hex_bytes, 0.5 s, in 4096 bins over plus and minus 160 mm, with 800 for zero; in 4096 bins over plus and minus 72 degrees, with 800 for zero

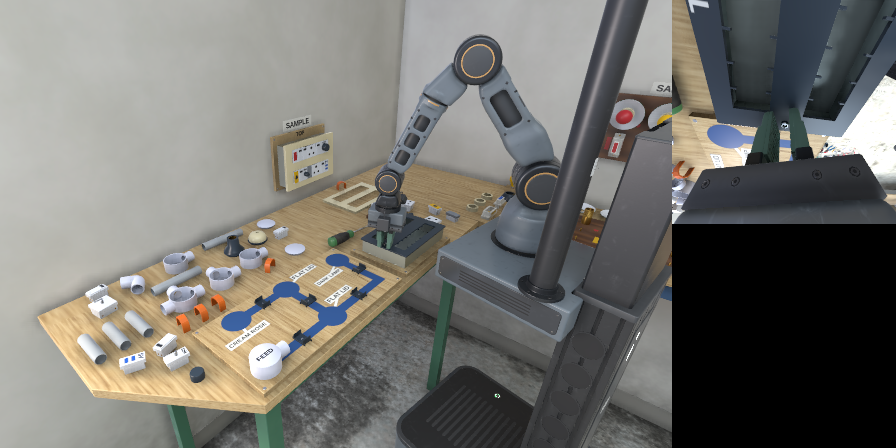R 140 558 962, -1 100 0, 94 1 -35, 16. Base. Camera 626, 0 46 89, 100 0 0

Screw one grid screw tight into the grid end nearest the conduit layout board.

7F87FB7F67F78041A8D53800800800
